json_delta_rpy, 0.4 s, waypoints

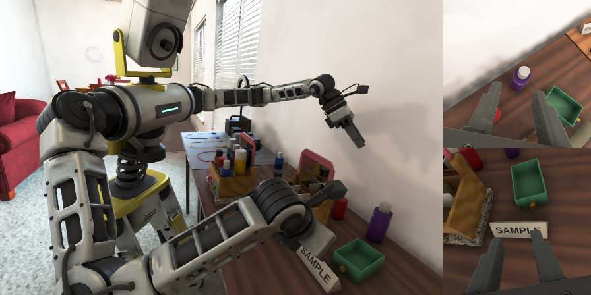R 518 -72 156, 37 64 -68, 80 -59 -11, 32. L 622 253 297, 66 -12 -74, -18 -98 0, 36. Base. Camera 459 -486 473, -34 88 -33, 92 38 5

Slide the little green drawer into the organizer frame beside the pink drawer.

{"right": {"position": {"x": 80.1, "y": 76.3, "z": -72.6}, "rotation": {"roll": -14.7, "pitch": 2.8, "yaw": -1.9}}, "left": {"position": {"x": 0.0, "y": -0.2, "z": 0.0}, "rotation": {"roll": 0.0, "pitch": 0.0, "yaw": 0.1}}, "base": {"forward": -0.1, "left": 0.1, "turn_left": 0.0}}
